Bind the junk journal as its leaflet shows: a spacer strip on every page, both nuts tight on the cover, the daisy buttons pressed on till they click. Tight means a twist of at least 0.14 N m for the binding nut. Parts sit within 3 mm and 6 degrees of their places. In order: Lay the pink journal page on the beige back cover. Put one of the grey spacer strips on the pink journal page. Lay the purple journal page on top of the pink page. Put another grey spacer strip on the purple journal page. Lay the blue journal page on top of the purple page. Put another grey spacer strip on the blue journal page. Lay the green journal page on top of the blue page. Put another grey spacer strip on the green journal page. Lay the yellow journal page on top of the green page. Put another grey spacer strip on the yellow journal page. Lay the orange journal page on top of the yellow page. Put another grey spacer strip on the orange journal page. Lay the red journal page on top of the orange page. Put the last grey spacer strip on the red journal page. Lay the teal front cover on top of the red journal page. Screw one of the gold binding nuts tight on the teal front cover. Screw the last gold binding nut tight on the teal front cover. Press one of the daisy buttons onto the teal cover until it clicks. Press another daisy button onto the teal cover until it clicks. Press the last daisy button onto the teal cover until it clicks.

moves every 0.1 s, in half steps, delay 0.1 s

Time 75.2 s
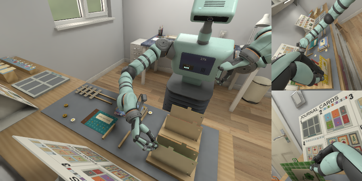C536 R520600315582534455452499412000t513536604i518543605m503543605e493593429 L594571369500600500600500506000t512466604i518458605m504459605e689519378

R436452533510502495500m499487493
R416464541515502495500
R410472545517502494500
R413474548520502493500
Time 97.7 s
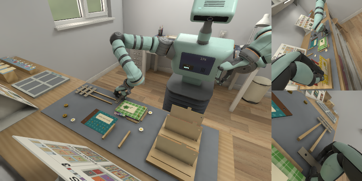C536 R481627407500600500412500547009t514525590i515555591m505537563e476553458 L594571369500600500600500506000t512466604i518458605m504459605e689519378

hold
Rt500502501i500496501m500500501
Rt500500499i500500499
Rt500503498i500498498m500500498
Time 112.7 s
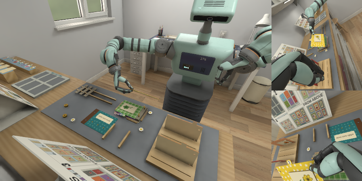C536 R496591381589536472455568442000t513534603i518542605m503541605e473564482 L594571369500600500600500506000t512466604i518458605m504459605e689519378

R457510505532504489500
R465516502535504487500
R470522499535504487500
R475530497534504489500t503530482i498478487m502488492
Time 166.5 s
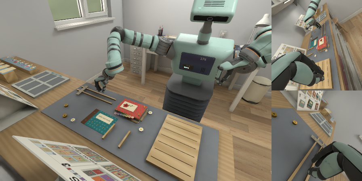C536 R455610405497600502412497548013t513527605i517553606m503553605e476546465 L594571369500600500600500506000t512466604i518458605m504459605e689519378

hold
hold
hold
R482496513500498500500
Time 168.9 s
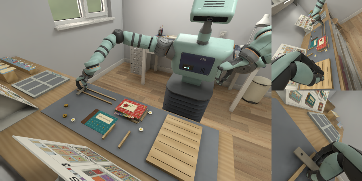C536 R418622426498600501406497534026t512520605i517558605m503558606e474552481 L594571369500600500600500506000t512466604i518458605m504459605e689519378

Ri501500500
hold
Rt500505500i501497500m500497500
Rt500506500i500495500m500494500
R503496499t500506500i500495500
Rt500504499i500497499m500498499
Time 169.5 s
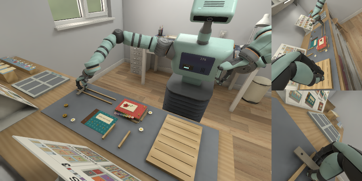C536 R418623426497600501406497534021t513523605i518556606m503556606e474553480 L594571370500600500600500506000t512466604i518458605m504459605e689519378

R502492501t500505499i500497499m500499499
R502474501t500506498i500496499m500498499
R507452498
R526440488
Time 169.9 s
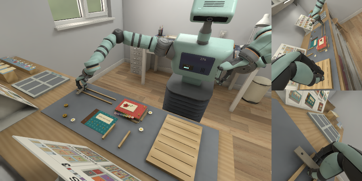C536 R418621426498600501406497534017t512525605i518554605m503554605e475552481 L594571369500600500600500506000t512466604i518458605m504459605e689519378

R547440477500502500500
R572462463501504498500
R591486453501506498500t501506499i500496499m501497499
R598496450500506500500
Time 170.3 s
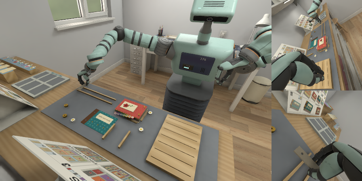C536 R427610421498600501406498535017t512525604i518554605m503554605e475548481 L594571370500600500600500506000t512466604i518458605m504459605e689519378

R599496448500504500500e501488451
R598496450501504498500e502490443
R600496450501506498500
R600498450500506500500
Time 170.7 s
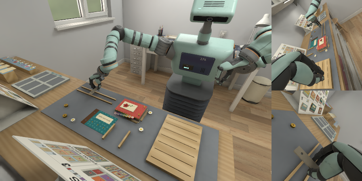C536 R448610410498600501408497539017t513525605i518554605m504554605e475546473 L594571369500600500600500506000t512466604i518458605m504459605e689519378

R598498450500506500500
R599498448
R598498450501504498500
R598496450501506498500
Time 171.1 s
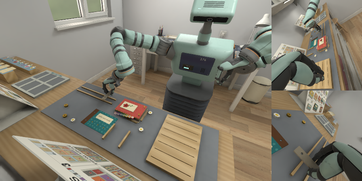C536 R467610399497600501409497542017t513525605i518554605m504554605e477545458 L594571369500600500600500506000t512466604i518458605m504459605e689519378

R598496450
R598498451501504498500e541494415
R596498451500506500500e550494414
R596498451
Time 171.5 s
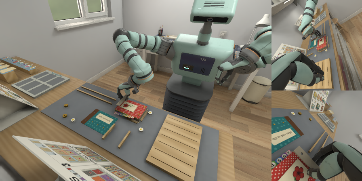C536 R491610386498600501411497545017t513525605i518554605m504554605e484544439 L594571369500600500600500506000t512466604i518458605m504459605e689519378

R593500452499504497500e559498424
R574508464
R550510474
R526508488
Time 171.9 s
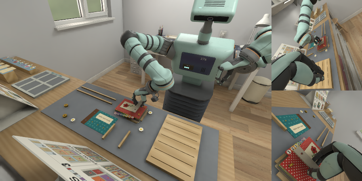C536 R510611376498600502413497548017t513525605i518554605m504554605e496543424 L594571369500600500600500506000t512466604i518458605m504459605e689518378

Rt500505499m500498500
hold
hold
Ri500497499
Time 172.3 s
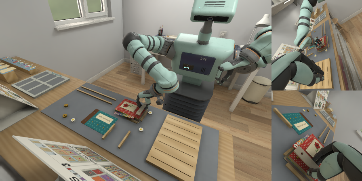C536 R513613374498600501412498548017t513525605i518554605m504554606e498545421 L594571369500600500600500506000t512466604i518458605m504459605e689518378

hold
hold
R497498503
hold
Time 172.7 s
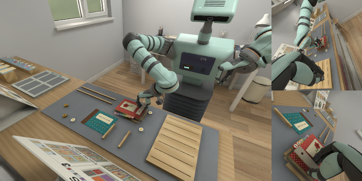C536 R513613374498600501412498548017t513525605i518554605m504554606e498545421 L594571369500600500600500506000t512466604i518458605m504459605e689518378

hold
hold
R500502504504500500500
R500508506508500497500
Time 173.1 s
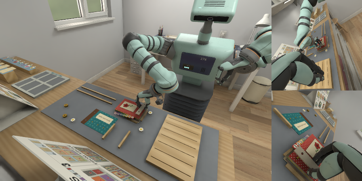C536 R513613374498600502412498548017t513525605i518554605m504554606e498545421 L594571369500600500600500506000t512466604i518458605m504459605e689518378

R500508504
R499506502
R499506502
R501508503
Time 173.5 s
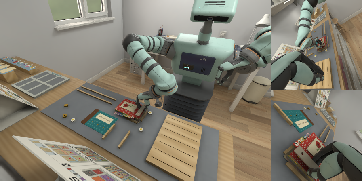C536 R513615375500600505412498548017t513525605i518554605m504554606e498546420 L594571369500600500600500506000t512466604i518458605m504459605e689518378

R501504503
hold
hold
R499502502
R499506502500498500500
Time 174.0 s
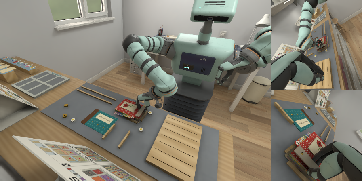C536 R513616375500600505412498548017t513525605i518554605m504554606e498547420 L594571369500600500600500506000t512466604i518458605m504459605e689518378

hold
hold
Rt501504499i500498500
Rt500501500i500499500m500499500
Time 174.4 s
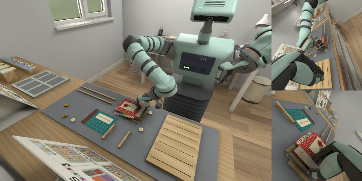C536 R513617375500600505412497547017t513524605i518554605m504554606e498547420 L594571369500600500600500506000t512466604i518458605m504459605e689518378

Rt500499500i500501500m500501500
R500500504t500499500i500502500m500502500
Rt500498500i500503500m500503500
Rt500498500i500503500m500503500
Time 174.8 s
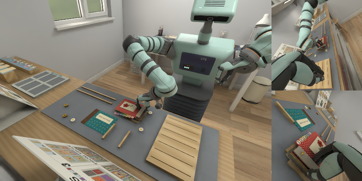C536 R513617375500600505412497547019t513523605i518554605m504555606e498547420 L594571369500600500600500506000t512466604i518458605m504459605e689518378

Rt500495500i500507500m500507500
Ri500508501m500507500
Ri500509501m500507500
hold
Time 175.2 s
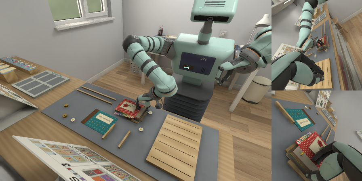C536 R513617375500600505412497547029t513518605i518559605m504561605e498547420 L594571369500600500600500506000t512466604i518458605m504459605e689518378

R499498502i499506500m499500500
R499486502498500499500i499505500m500498500
R499472504494502500500
R499462504492502499500i500497500m500498500
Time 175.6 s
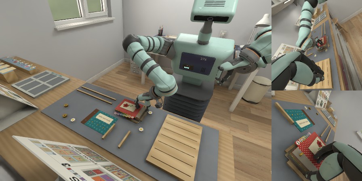C536 R513615375500600504412498548034t513518605i517565605m503562605e498547420 L594571369500600500600500506000t512466604i518458605m504459605e689518378

R500464504494500500500i501495500
R500478504
hold
Ri500499500
